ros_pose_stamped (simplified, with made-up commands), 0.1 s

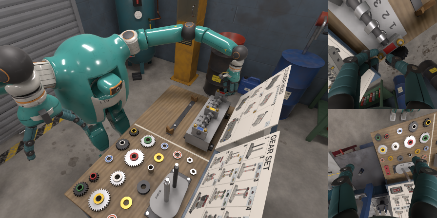R 418 -319 1205, 0 0 -100, 0 100 0, 126, tips 0 -75 146, 12 74 147, -12 74 147. L 538 496 975, 0 -1 -100, -86 50 0, 17, tips 0 18 146, 12 -16 147, -12 -16 146. Base. Camera 845 -343 1629, -49 52 -70, 72 69 1
right_pose: {position: {x: 0.4176, y: -0.3190, z: 1.2054}, orientation: {x: 0.000, y: 1.000, z: 0.002, w: 0.000}}
right_gripper: {position: 0.1261}
right_thumb: {thumb_x: 0.0000, thumb_y: -0.0749, thumb_z: 0.1456}
right_index: {index_x: 0.0115, index_y: 0.0736, index_z: 0.1467}
right_middle: {middle_x: -0.0115, middle_y: 0.0736, middle_z: 0.1467}
left_pose: {position: {x: 0.5384, y: 0.4961, z: 0.9749}, orientation: {x: 0.498, y: -0.867, z: 0.004, w: 0.005}}
left_gripper: {position: 0.0166}
left_thumb: {thumb_x: 0.0000, thumb_y: 0.0176, thumb_z: 0.1457}
left_index: {index_x: 0.0115, index_y: -0.0165, index_z: 0.1467}
left_middle: {middle_x: -0.0115, middle_y: -0.0157, middle_z: 0.1464}
base: {forward: 0.0000, left: 0.0000, turn_left: 0.000}

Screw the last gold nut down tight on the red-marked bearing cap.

right_pose: {position: {x: 0.4176, y: -0.3189, z: 1.2055}, orientation: {x: 0.000, y: 1.000, z: 0.002, w: 0.000}}
left_pose: {position: {x: 0.5383, y: 0.4930, z: 0.9749}, orientation: {x: 0.528, y: -0.849, z: 0.004, w: 0.005}}
left_gripper: {position: 0.0066}
left_thumb: {thumb_x: 0.0000, thumb_y: 0.0116, thumb_z: 0.1457}
left_index: {index_x: 0.0115, index_y: -0.0115, index_z: 0.1467}
left_middle: {middle_x: -0.0115, middle_y: -0.0117, middle_z: 0.1464}
base: {forward: -0.0001, left: 0.0000, turn_left: 0.000}
